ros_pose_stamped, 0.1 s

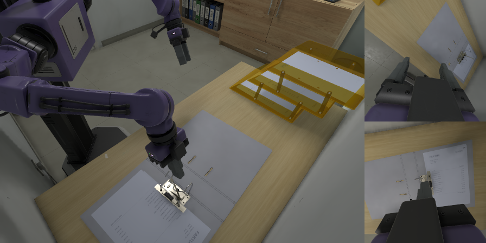R 548 -562 190, 26 -22 -94, -65 -76 0, 0. L 572 -68 230, 33 -44 -83, -22 -90 38, 80. Camera 554 -843 698, 1 68 -74, 100 0 1
right_pose: {position: {x: 0.5481, y: -0.5619, z: 0.1904}, orientation: {x: 0.923, y: -0.344, z: 0.162, w: 0.061}}
right_gripper: {position: 0.0000}
left_pose: {position: {x: 0.5717, y: -0.0678, z: 0.2303}, orientation: {x: 0.955, y: -0.075, z: 0.190, w: 0.216}}
left_gripper: {position: 0.0800}

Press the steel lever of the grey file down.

right_pose: {position: {x: 0.5481, y: -0.5622, z: 0.1780}, orientation: {x: 0.923, y: -0.345, z: 0.162, w: 0.061}}
left_pose: {position: {x: 0.5954, y: -0.0889, z: 0.2008}, orientation: {x: 0.923, y: -0.096, z: 0.247, w: 0.279}}
